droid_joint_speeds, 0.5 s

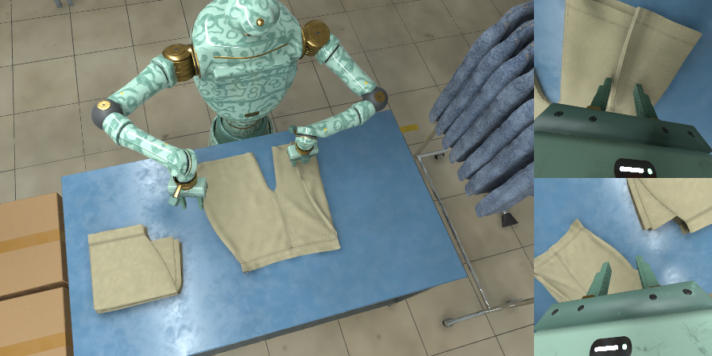R joints 114 57 -97 103 -123 100 35, 540 -305 239, 26 -1 -97, -33 -94 -8, 44. L joints 76 40 -91 120 98 -103 114, 380 138 26, 0 0 -100, -1 100 0, 39. Torso joints 295. Base. Camera 1048 -275 1497, -39 16 -91, 27 96 6

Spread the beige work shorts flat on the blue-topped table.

[0.00, 0.00, 0.00, 0.00, 0.00, 0.00, 0.00, 0.60, 0.00, -0.04, -0.01, -0.02, -0.01, 0.00, 0.02, 0.82, 0.000, 0.000, 0.000, 0.000]
